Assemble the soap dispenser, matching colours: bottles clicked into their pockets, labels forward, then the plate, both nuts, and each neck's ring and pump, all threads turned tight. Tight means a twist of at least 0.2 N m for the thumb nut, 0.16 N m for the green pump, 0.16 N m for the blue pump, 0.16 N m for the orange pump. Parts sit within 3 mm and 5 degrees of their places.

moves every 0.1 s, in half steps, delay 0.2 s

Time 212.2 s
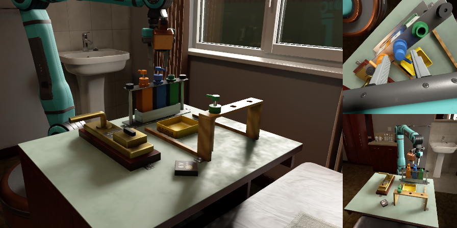C519 R486548515500600500591501542043

R497498500500360500500
R498498501500360500500
R498498501500360500500
R498498500502360500500
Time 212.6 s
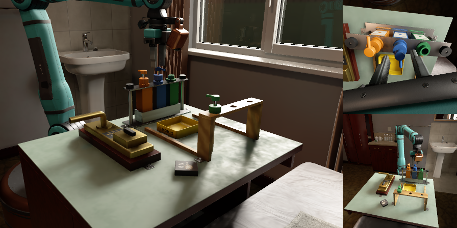C519 R486548515500600500531500595043

R498498500502360500500
R498498500500360500500
R499498502500360500500
R499498502500360500500
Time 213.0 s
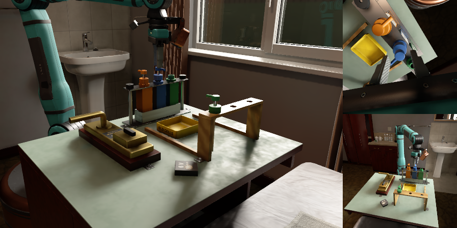C519 R486548515500600500452500588043

R499498501500360500500
R498498501500362500500
R498498501500362500500
R498498500500360500500
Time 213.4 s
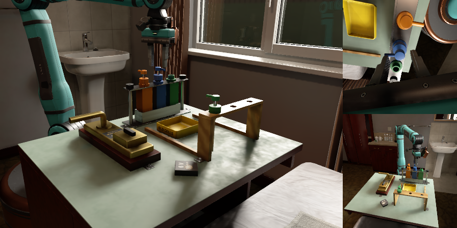C519 R486548515500600500403500524043

R498498500500360500500
R498506501500368500500
R499542502500406500500
R499578502500450500500
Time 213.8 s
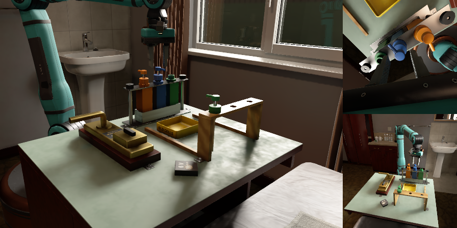C519 R486548515500600500416500446043

R499574501
R497544500500496500500
hold
R498500501500500500460
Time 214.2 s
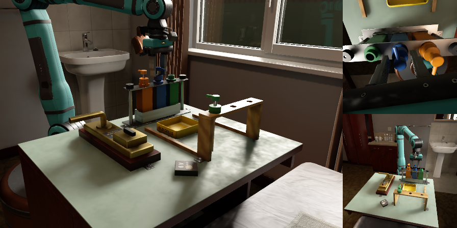C519 R486559515500600500437500423043

R498498501500500500460
R498498501500500500468
hold
R498498501500508500500
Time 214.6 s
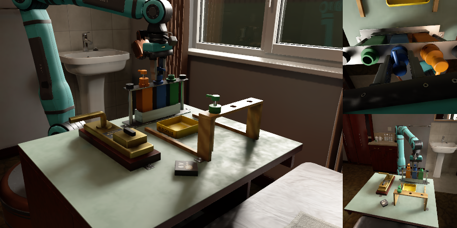C519 R486560515500600500437500422032

R498498501500546500500
R498498501500590500500
R499498501500622500500
R499498502500634500500
R497498501500638500500
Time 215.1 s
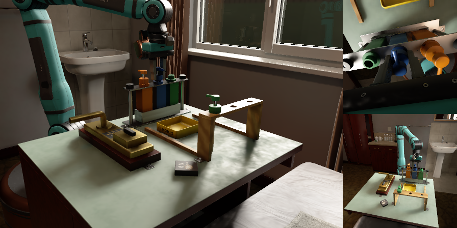C519 R486560515500600500416500446032

R498498499500640500500
R498498500500640500500
R498498500500640500500
R498498501500640500500
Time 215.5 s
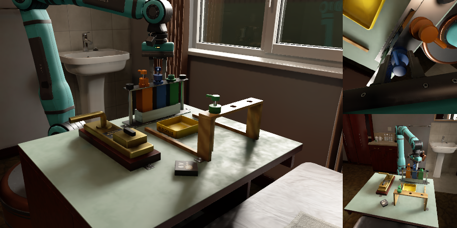C519 R486560515500600500403500523032

R498498501500640500500
R499498501500640500500
R499498502500640500500
R497498501500640500500
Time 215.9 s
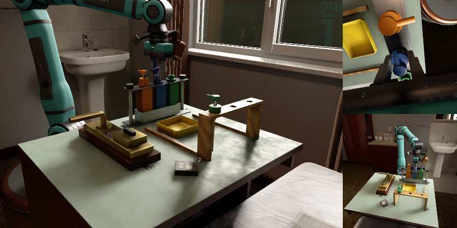C519 R486560515500600500450500587032

R498498502500640500500
R498498502500640500500
R498498500500640500500
R498498501500640500500
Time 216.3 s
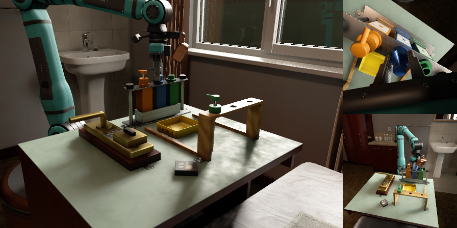C519 R486560515500600500530500595032

R498498501500640500500
R499498501500640500500
R499498502500640500500
R497498501500640500500
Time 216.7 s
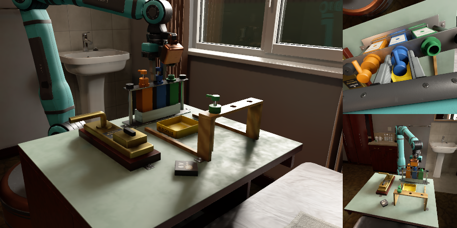C519 R486560515500600500590500543032

R498498502500640500500
R498498502500640500500
R498498501500640500500
R498498501500640500500
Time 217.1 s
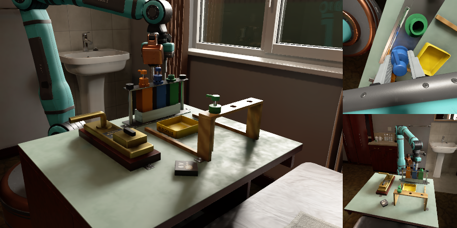C519 R486560515500600500593500464032

R498498501500642500500
R499498502500642500500
R499498502500634500500
R499498502500594500500
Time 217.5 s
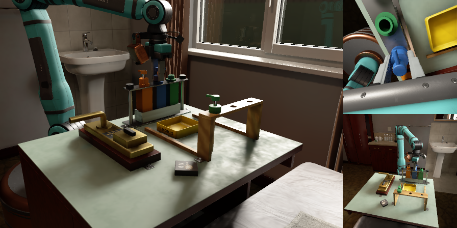C519 R486560515500600500536500407032

R498498500500550500500
hold
hold
hold
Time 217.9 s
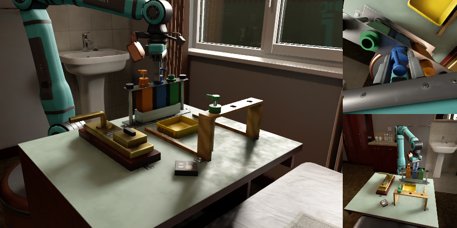C519 R486560515500600500486500401032

hold
R498498500500500500511
hold
hold
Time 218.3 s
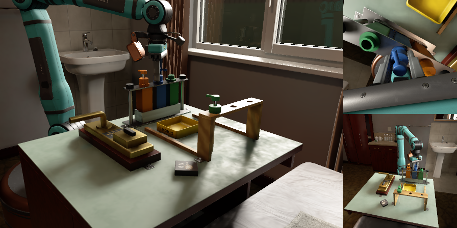C519 R486560515500600500485500401043

hold
R498474502
R498430502
R498414502500476500500
R498436500500430500500
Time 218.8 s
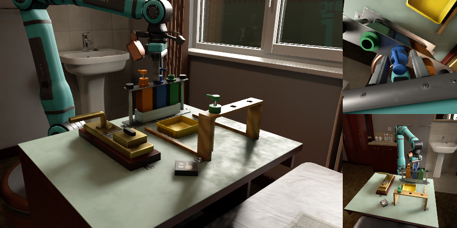C519 R486556515500600500485500401043

R498470500500390500500
R500490500500368500500
R498498502500360500500
R499498502500358500500
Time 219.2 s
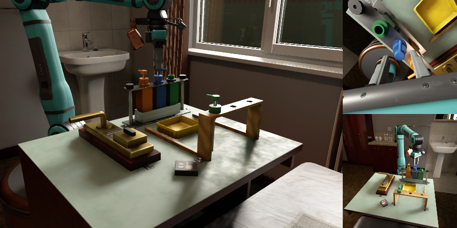C519 R486548515500600500535500407043

R499498502500358500500
R499498501500358500500
R498498501500358500500
R498498501500358500500
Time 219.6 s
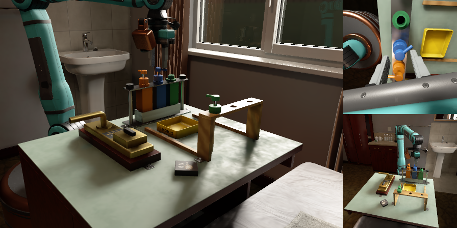C519 R486548515500600500593500463043

R498498500502358498500
R498498500502358498500
R498498501500358498500
R497498501500358500500
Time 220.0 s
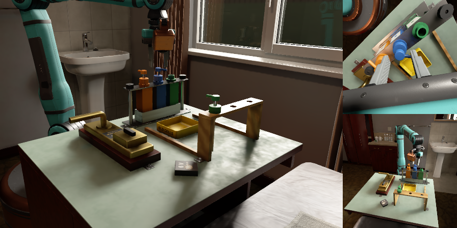C519 R486548515500600500590500544043

R497498500500358500500
R498498501500358500500
R498498501502358499500
R498498501501358498500
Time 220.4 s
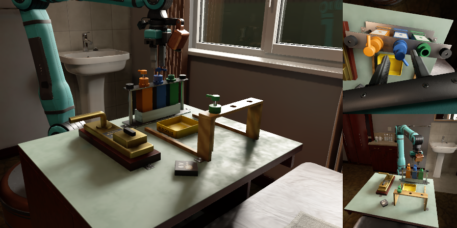C519 R486548515499600500528500596043

R498498500500358498500
R498498502500358500500
R497498501500358500500
R499498502500358500500
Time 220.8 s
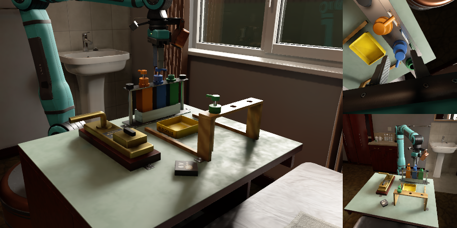C519 R486548515500600500447500585043

R499498501500360500500
R498498501500358500500
R498498501500358500500
R498498500500358500500
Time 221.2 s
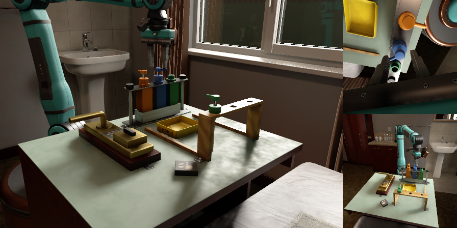C519 R486548515500600500402500519043

R498498500500358500500
R498498500500358500500
R497522501500384500500
R499566502500428500500
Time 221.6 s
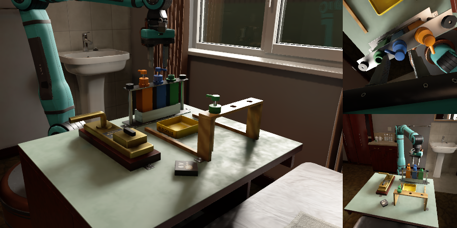C519 R486548515500600500420500439043

R499582501
R498560501
hold
R498504501500500500500
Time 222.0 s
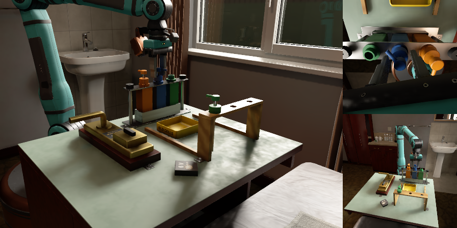C519 R486559515500600500443500418043

R498498501500500500460
R498498501500500500460
R498498501500500500468
hold
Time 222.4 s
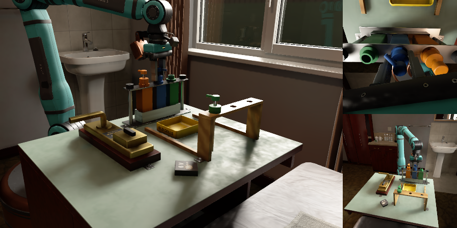C519 R486560515500600500443500418032

R498498501500524500500
R498498501500566500500
R498498501500604500500
R499498501500626500500
R499498502500632500500
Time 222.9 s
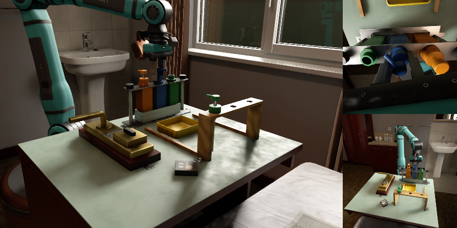C519 R486560515500600500427500431032

R497498501500634500500
R498498501500634500500
R498498500500634500500
R498498500500634500500
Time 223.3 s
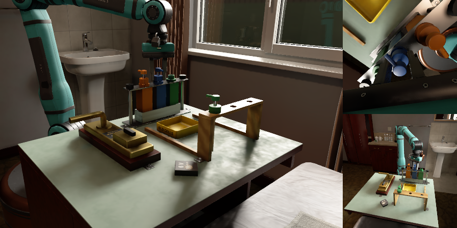C519 R486560515500600500400500501032

R498498501500634500500
R498498501500634500500
R498498501500634500500
R499498502500636500500
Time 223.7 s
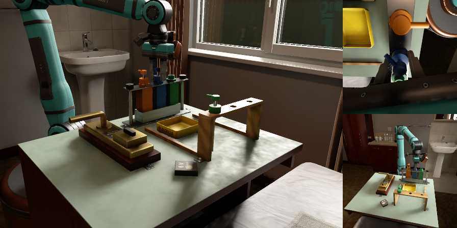C519 R486560515500600500430500572032

R499498502500636500500
R498498501500636500500
R498498502500634500500
R498498500500634500500
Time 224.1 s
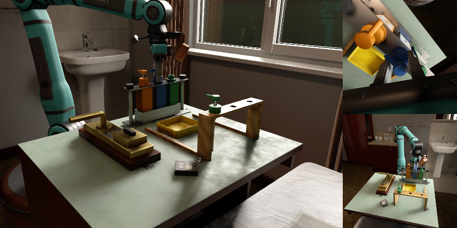C519 R486560515500600500502500600032

R498498501500634500500
R498498501500634500500
R498498501500634500500
R499498502500612500500
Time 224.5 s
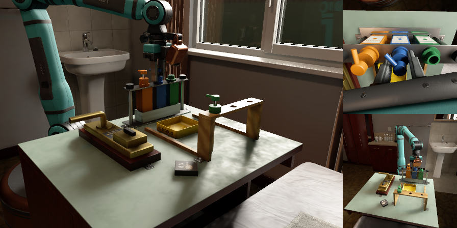C519 R486561515500600500572500569032

R499498502500570500500
hold
hold
hold
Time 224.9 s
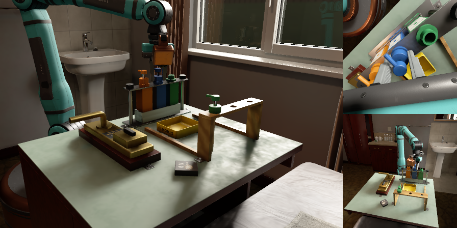C519 R486561515500600500598500519032

hold
R498498500500504500511
hold
hold
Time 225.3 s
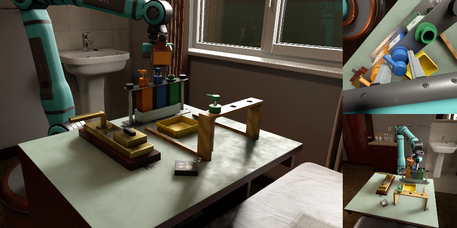C519 R486561515500600500598500518032

hold
hold
hold
R498482502
R500466500
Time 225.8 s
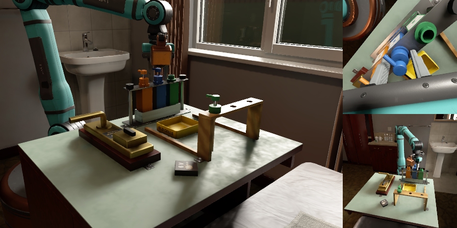C519 R486561515500600500599500516043

R503440494500498500500
R509426483500492500504
R521432459500484500500
R534452435500474500500
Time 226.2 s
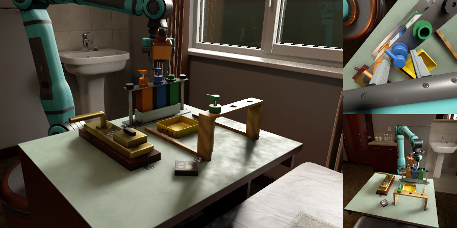C519 R487553514500600500598500518047

R547476412500464500500
R552492398500458500500
R556498392500456500500
R557502389500456500500
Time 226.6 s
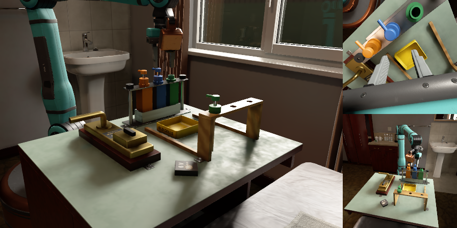C519 R494547501500600500593500535047

R557502390498456499500
R557502390498456499500
R557502390498456499500
R558502389500456500500
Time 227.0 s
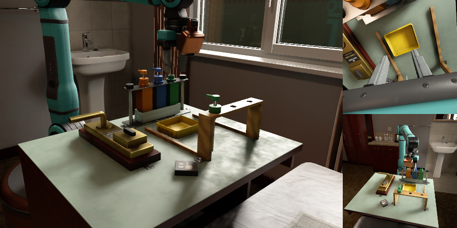C519 R504547482500600500581500558047

R558502389500456500500
R558502389499456499503
R556502390499456499500
R557502389499456498500
